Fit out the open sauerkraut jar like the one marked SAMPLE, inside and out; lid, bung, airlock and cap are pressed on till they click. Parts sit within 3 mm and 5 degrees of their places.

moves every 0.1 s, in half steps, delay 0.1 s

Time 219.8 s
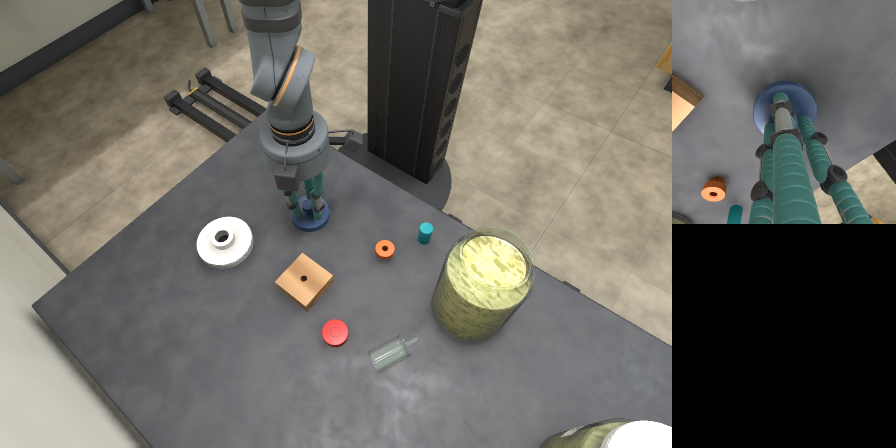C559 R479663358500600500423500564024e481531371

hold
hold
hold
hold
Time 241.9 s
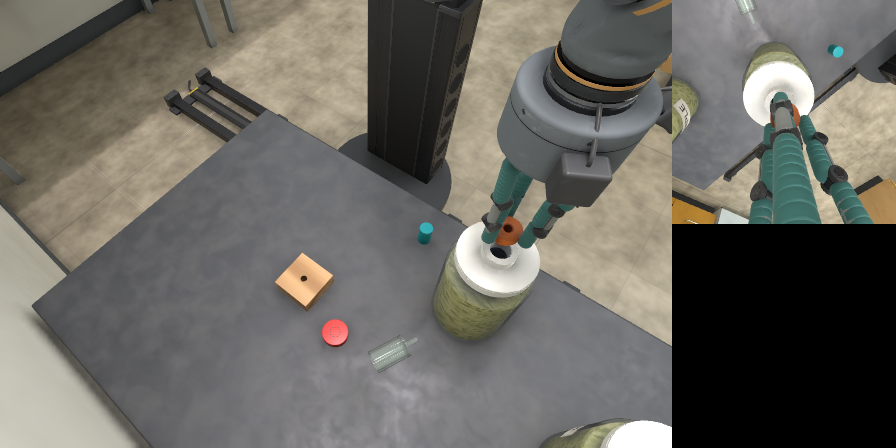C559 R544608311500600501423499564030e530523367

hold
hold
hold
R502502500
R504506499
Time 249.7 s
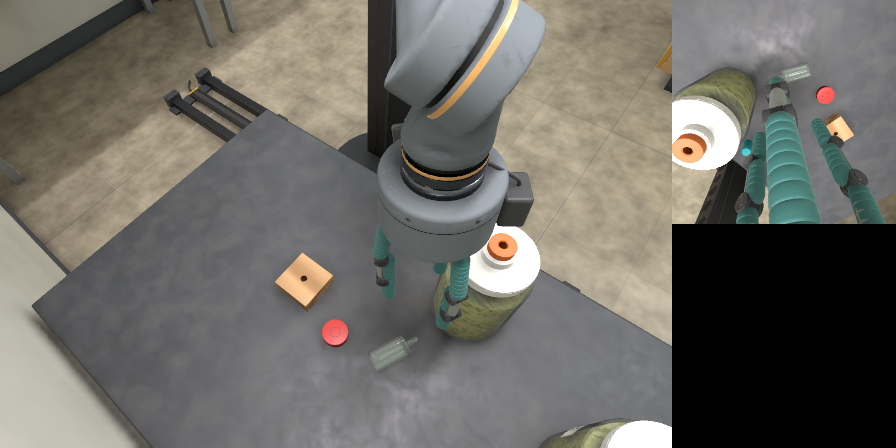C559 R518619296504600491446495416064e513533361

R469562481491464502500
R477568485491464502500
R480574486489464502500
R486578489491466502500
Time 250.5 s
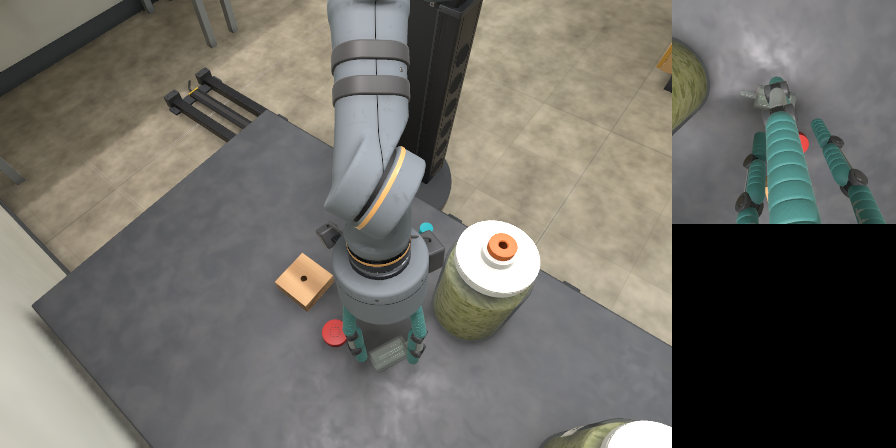C559 R510650291507598484493484402064e504553357

R500512498
R500502500
hold
hold
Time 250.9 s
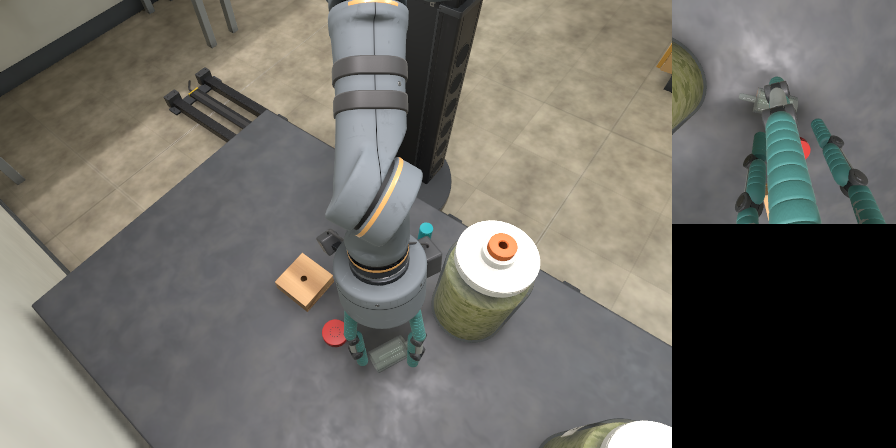C559 R510652291508598483493483402064e504554357

R500512500500498500500
R500526498
R500534498
R502538498
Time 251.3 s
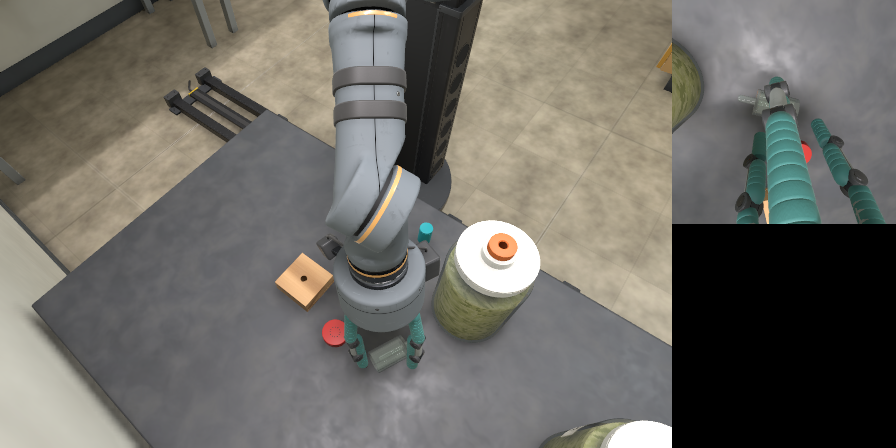C559 R510655291508598483494484402064e504556357

R500538498498500500500
R500538500
R500532500
R500524498
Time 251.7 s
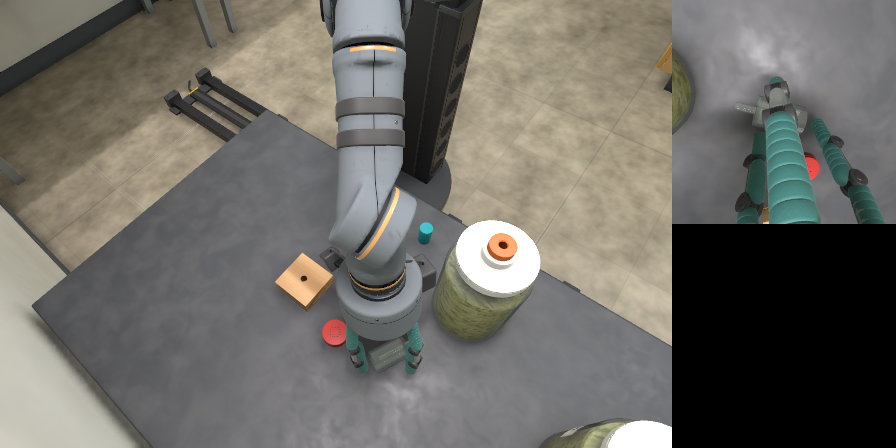C559 R510664291508598483494483402064e505563356

R500512498
hold
hold
R500502500500500500464
hold
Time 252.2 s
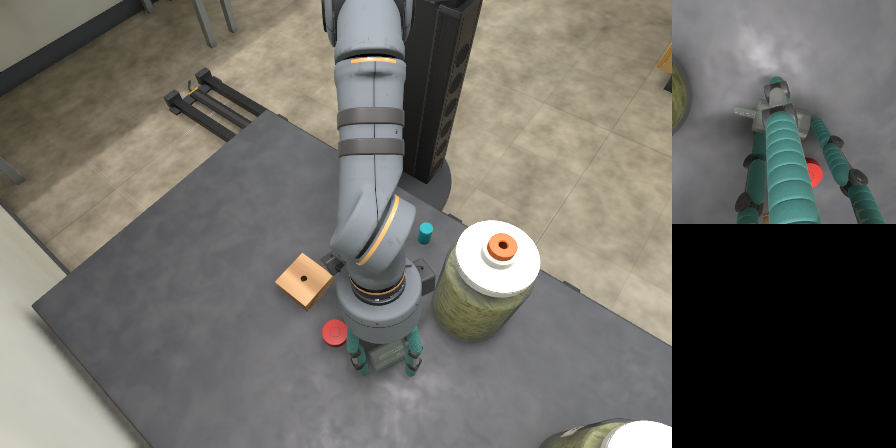C559 R510666291508598483494483402064e505566356

hold
hold
hold
hold
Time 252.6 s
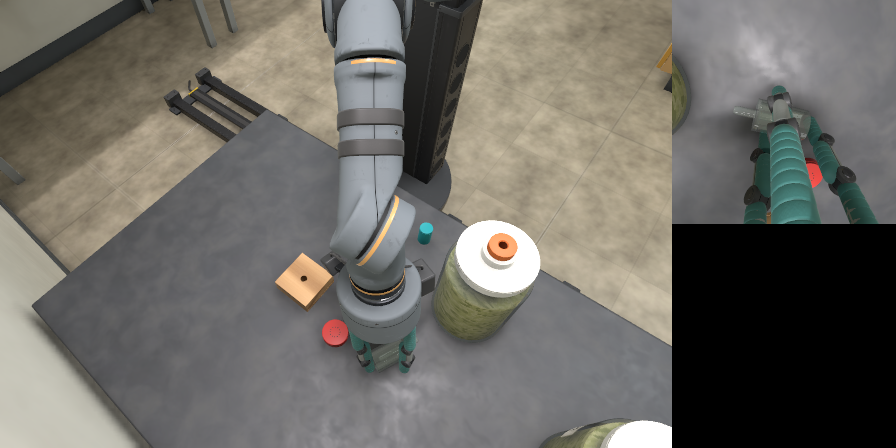C559 R510666291508598483494483402040e505566356

hold
hold
hold
hold
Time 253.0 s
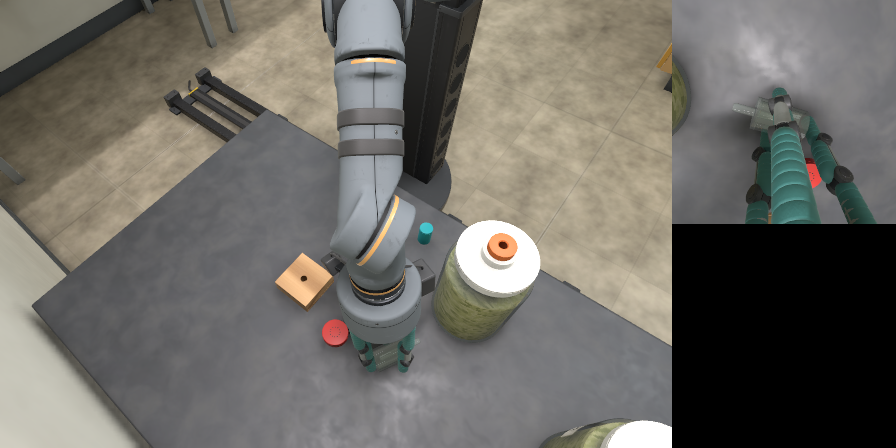C559 R510666291508598483494483402039e505566356

R500482500
R498462500500500502500
R498444500494498511500
R502436502488496520500
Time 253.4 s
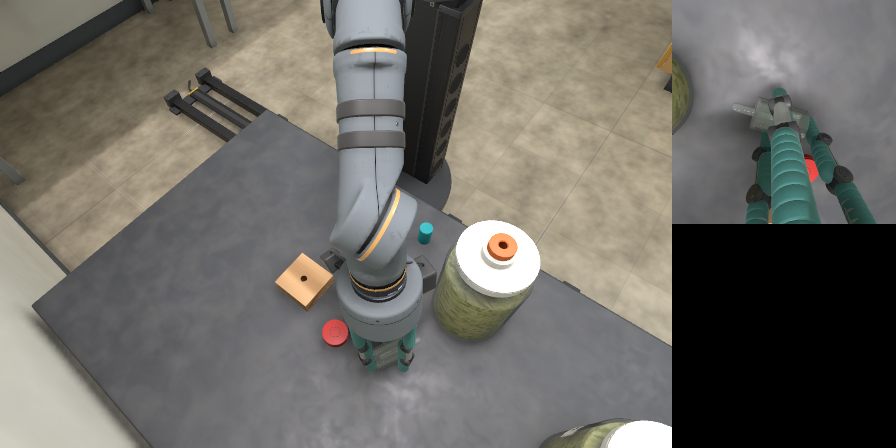C559 R510660291506598482494482402039e505557357

R503430505484494527500
R505430505484494529500
R509434504483494531500
R511438506483496533500
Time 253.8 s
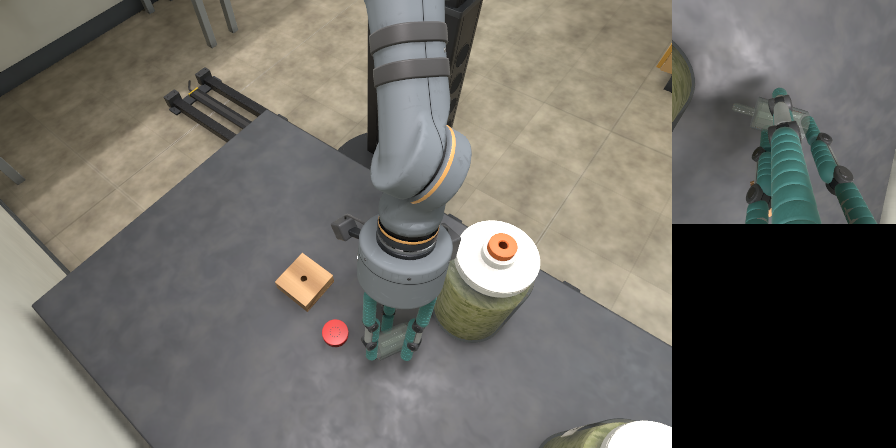C559 R511645291489594469504469405039e513539363

R515440507483498533500
R517440507481498531500e542480535
R519442508480498531500
R518444512480498531500
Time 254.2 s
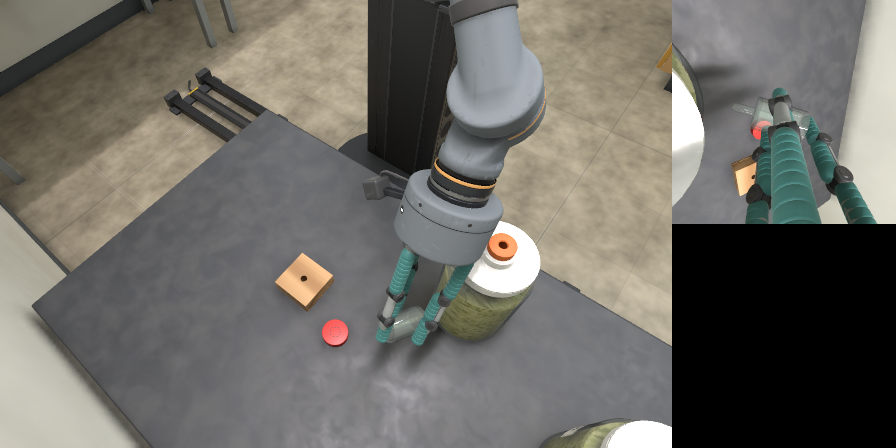C559 R514632293469584456516459410039e522532371

R522444513480496531500
R526444513480496531500
R526446513478498530500
R530448514476496530500
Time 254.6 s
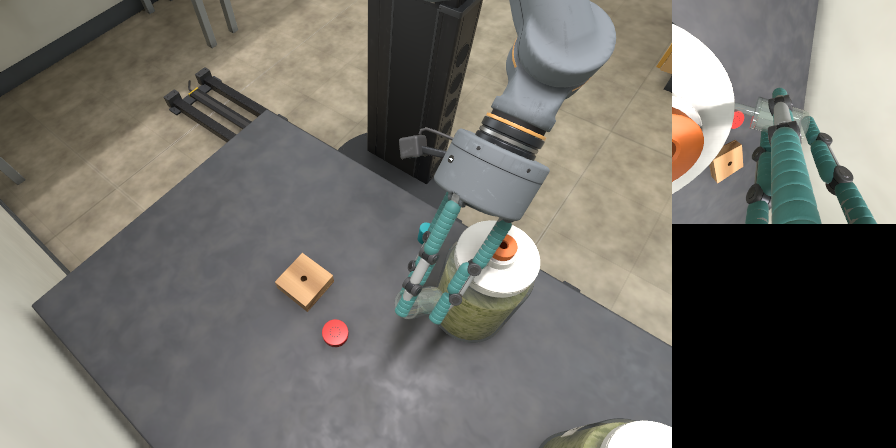C559 R519621296456570444527451417039e528531377

R531450517476494530500
R533450519476494530500
R537452520476494528500
R539454520476492528500
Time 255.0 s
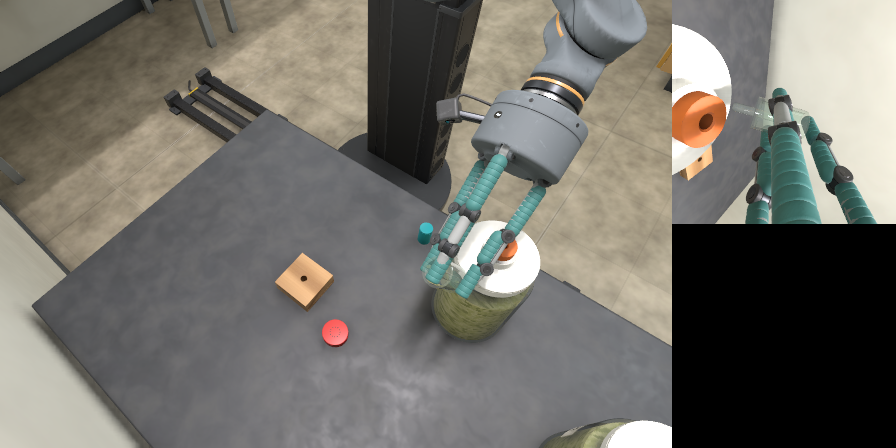C559 R525610300447549431542445428039e538532383

R540458522476492528500
R544460525476492530500
R547462528478494530500
R551470531478494528500
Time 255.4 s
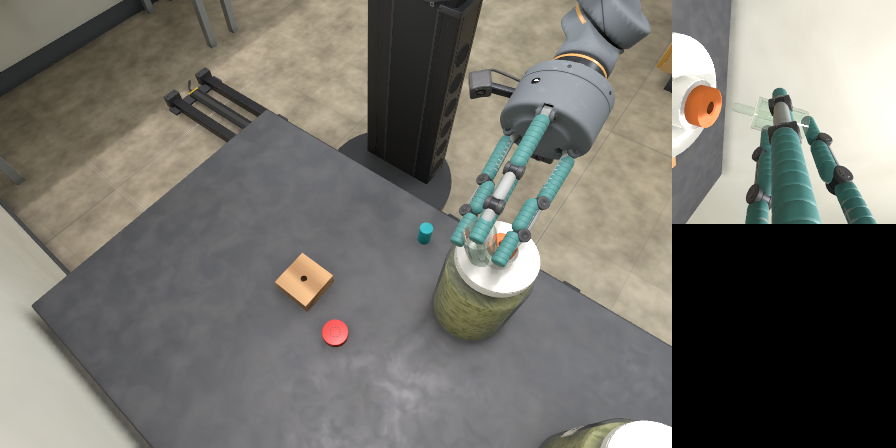C559 R534601305445525420559444442039e548535388

R547488530480494527500
R540506524483494523500
R524520513489498514500
R507526504494500507500
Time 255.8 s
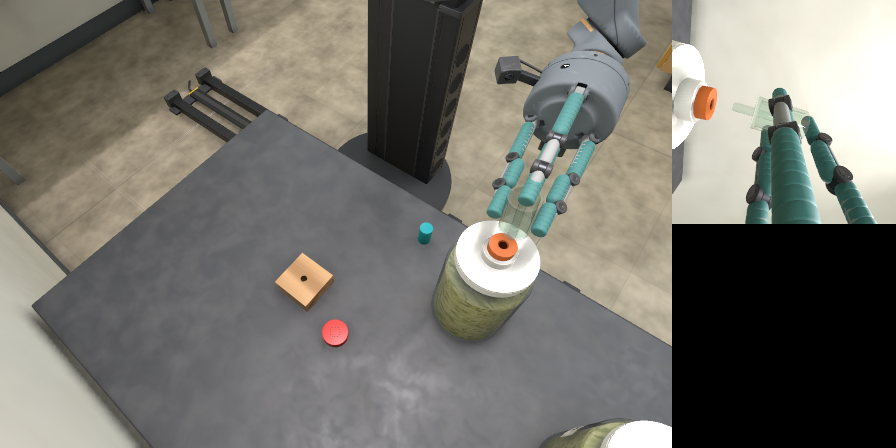C559 R544597311447503415572449453039e558544391

R500518500
hold
hold
R498500500502500500500
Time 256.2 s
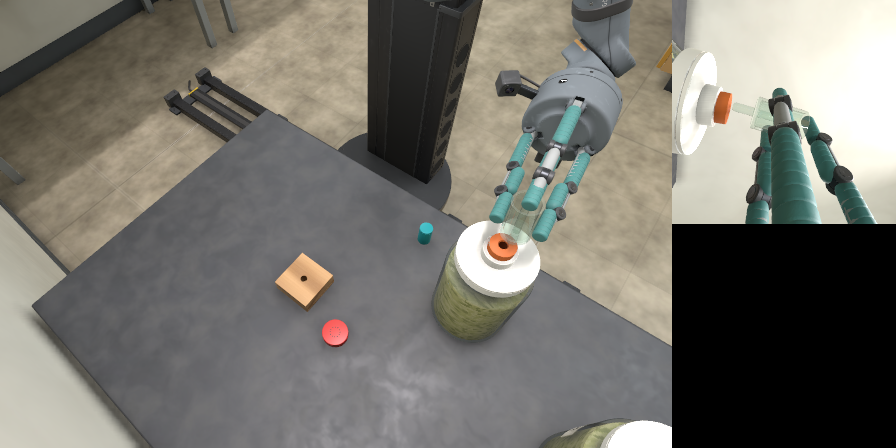C559 R546601311447499415574450455039e561549390

R496504497506500501500
R493506496507500504500
R491508496509500504500
R493508496507500504500
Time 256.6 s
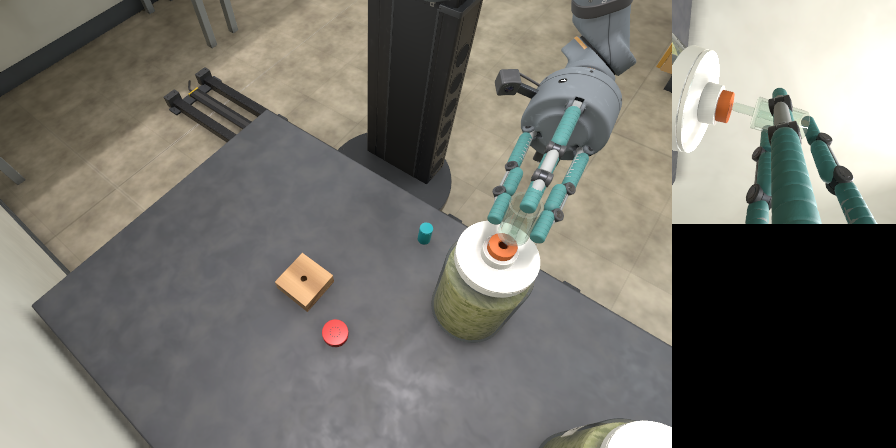C559 R545602311447501415574453453039e560548390

R496510497
R500512500
R500512500
R500510500
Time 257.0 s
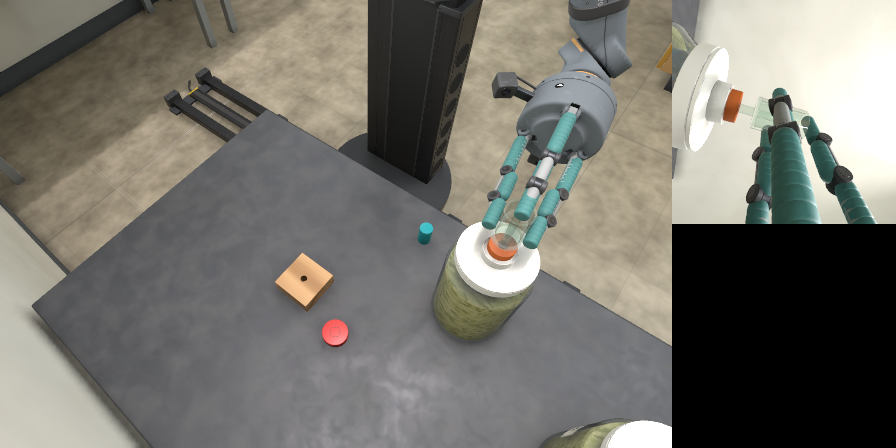C559 R544604311447503415575455451039e560549389

R500510500
R500512502
R500512500
R500510500
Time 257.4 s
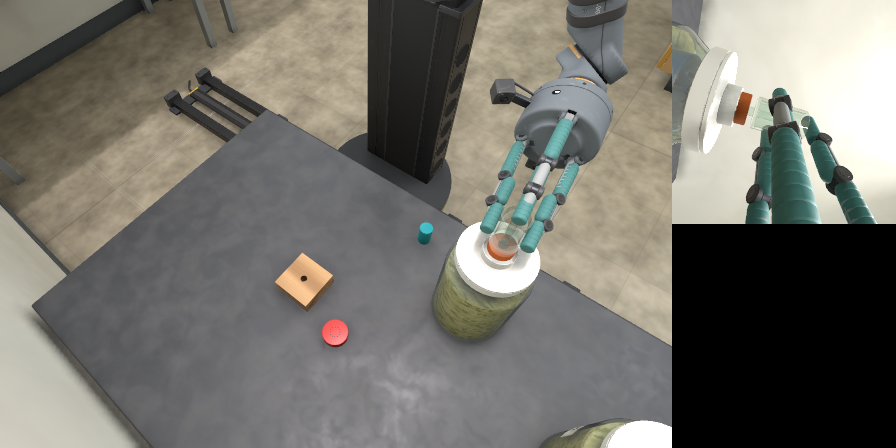C559 R544606311447503415575455452039e561551389

R500510500
R500514500
R500518500
R500522500
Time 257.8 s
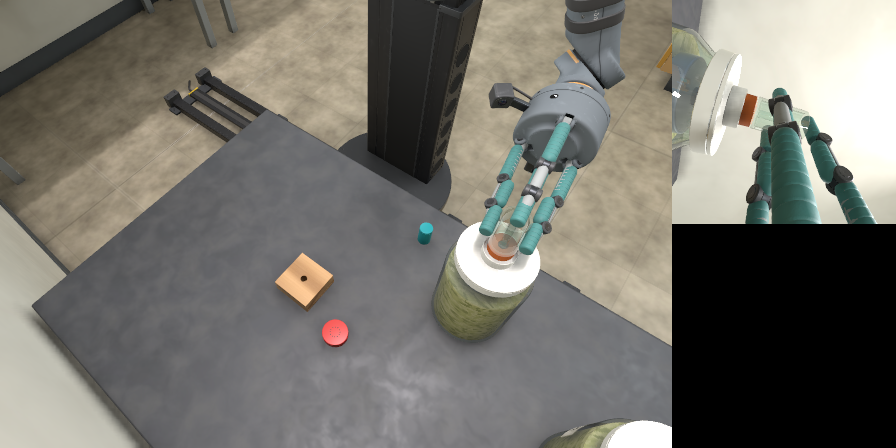C559 R544607311447502415575454452039e561553388

R498526500
R498502498504500501500
hold
hold
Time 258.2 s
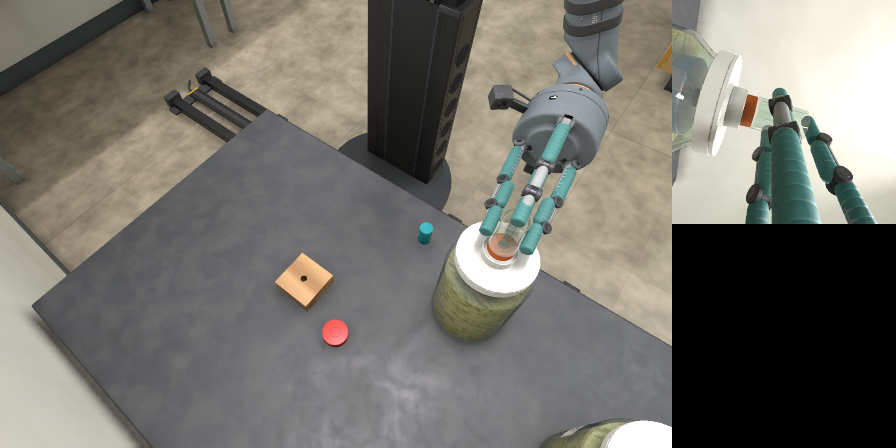C559 R544607311447501415576455452039e561553388

hold
hold
hold
R498500500502500498500
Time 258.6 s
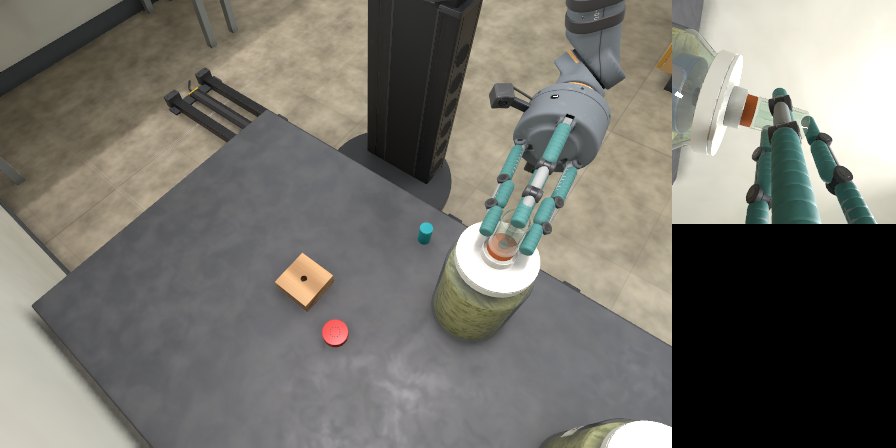C559 R544607311447502415575455452039e561553389

R498498500
hold
R500498502
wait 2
R500498502500500500515
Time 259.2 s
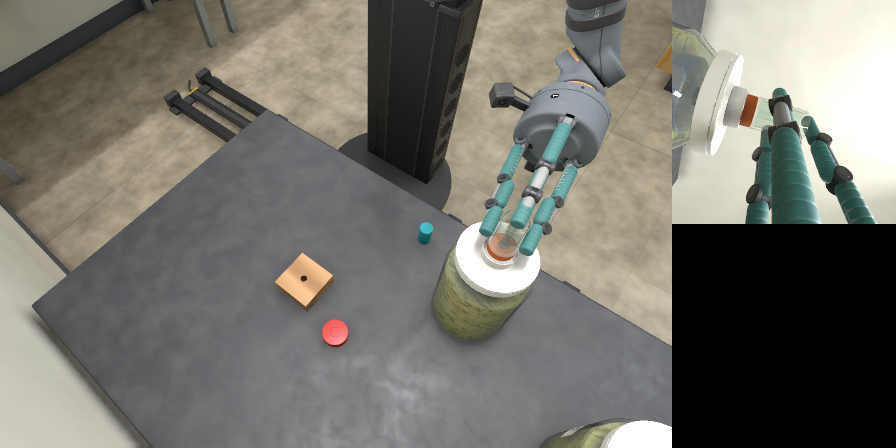C559 R544607310447504415575455451039e561552389

hold
hold
hold
hold
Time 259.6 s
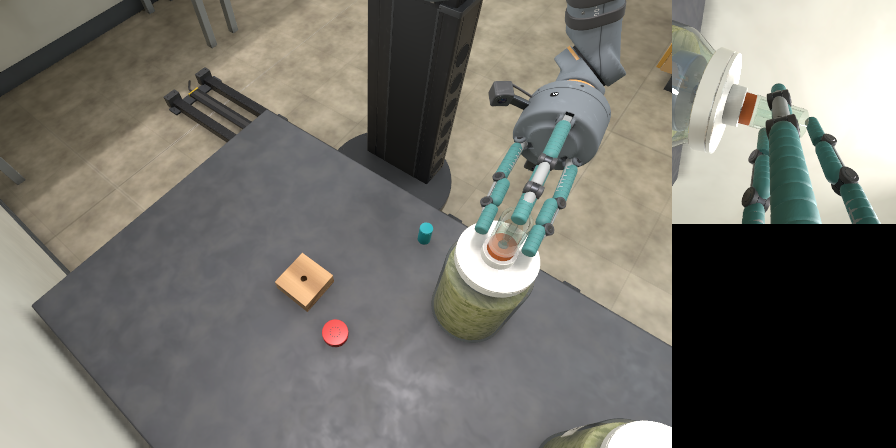C559 R544607311447503415575455451053e561551389

hold
R503494507
R511480517
R517466528500500498491
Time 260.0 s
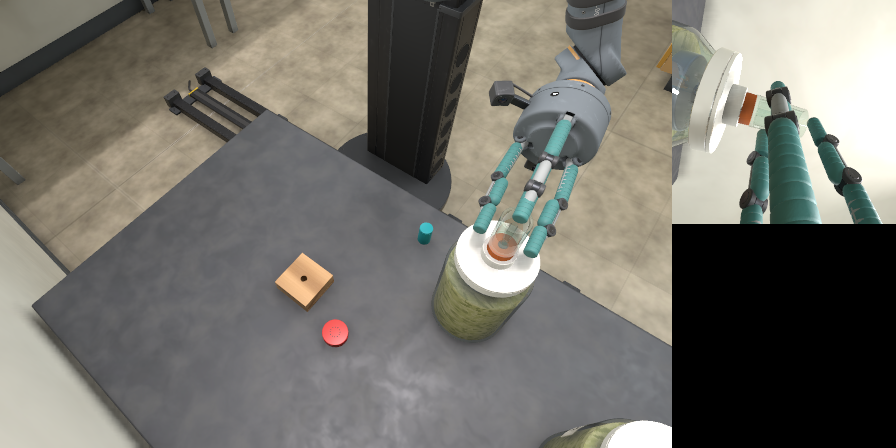C559 R544607311447504415575455451054e561551389

R521458537501500494500
R514466542505502485500
R499486543509504475500
R488506540511504467500
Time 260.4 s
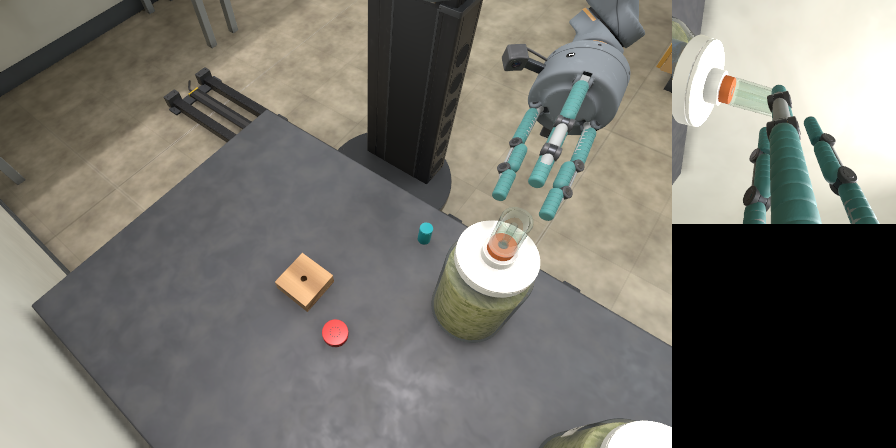C559 R548599319448508415572452451045e561541396

R481518535511504466500
R478524528513506466500
R479528524513508466500
R480530520513508466500
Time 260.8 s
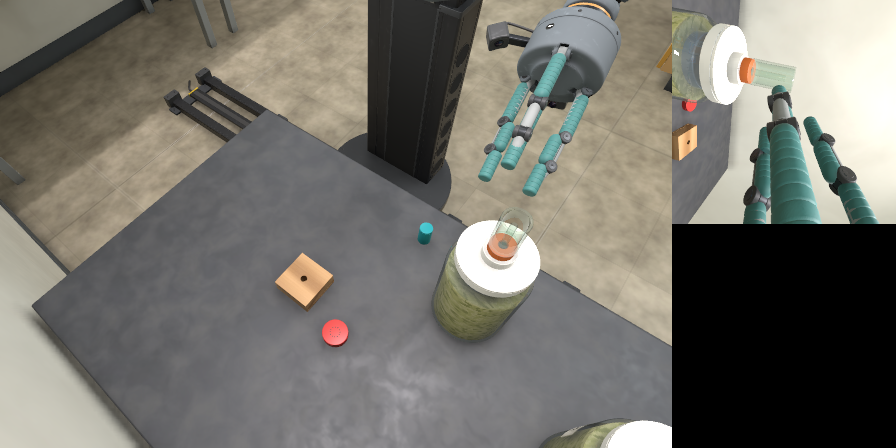C559 R544602327450531419555439443045e552528403

R480530518515508468500
R482530519515510468500
R482530517515512468500
R483530515515512468500
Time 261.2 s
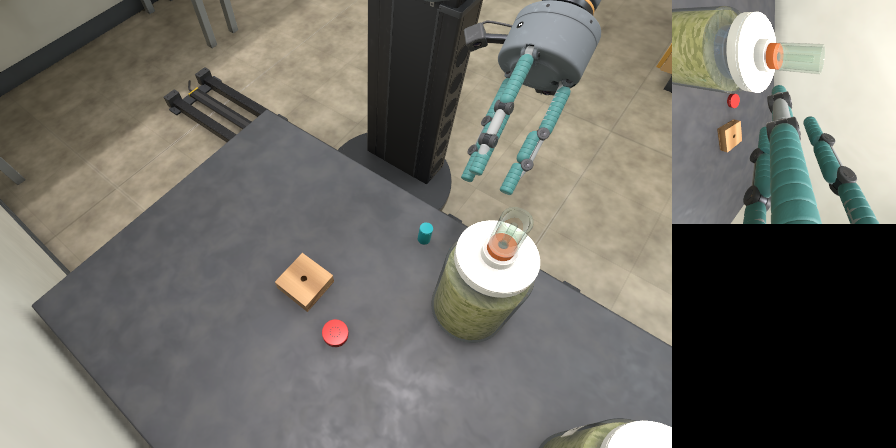C559 R540609332454550427534434433045e543522404

R483530515517512469500
R485532515517514469500
R485532513516516471500
R485532513516516473500
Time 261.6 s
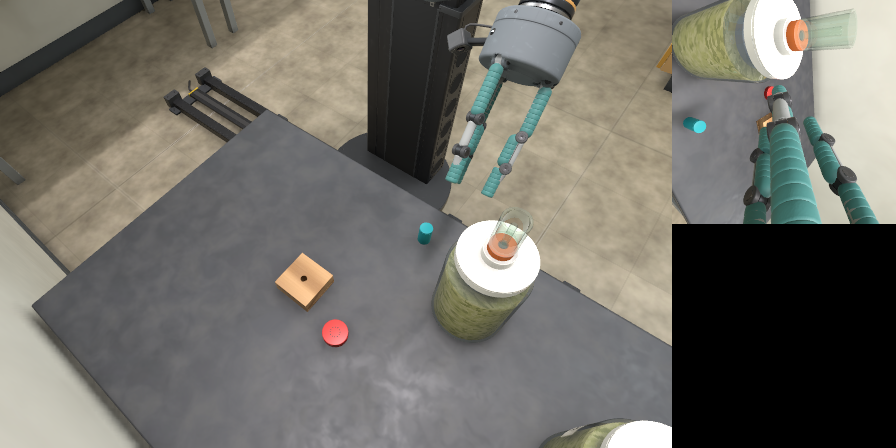C559 R536615335460566436514436425045e537519404

R485532511516516471500
R485532513518516473500
R487534514520518473500
R489534512520518473500
